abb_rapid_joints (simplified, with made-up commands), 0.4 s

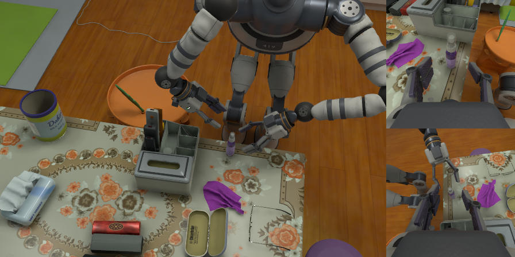R joints 163 -16 -28 118 -103 78 21, 375 -136 657, -7 69 -72, 99 -4 -13, 50. L joints 99 41 65 120 3 21 -123, 347 -31 516, 24 -78 -58, -96 -29 1, 80. Torso joints 253. Camera 1193 -57 1654, -60 -12 -79, -19 98 0
T_ROB_R: MoveAbsJ [162.9,-15.7,-28.1,118.4,-103.3,77.8,20.7], v10, fine, tool0;
T_ROB_R: g_MoveTo 50.4;
T_ROB_L: MoveAbsJ [99.3,40.7,65.4,120.2,2.9,20.8,-122.9], v10, fine, tool0;
T_ROB_L: g_MoveTo 80.0;
Set_torso [252.8];

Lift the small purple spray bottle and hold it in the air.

T_ROB_L: MoveAbsJ [98.3,31.1,67.0,113.5,3.8,23.5,-120.1], v150, fine, tool0;
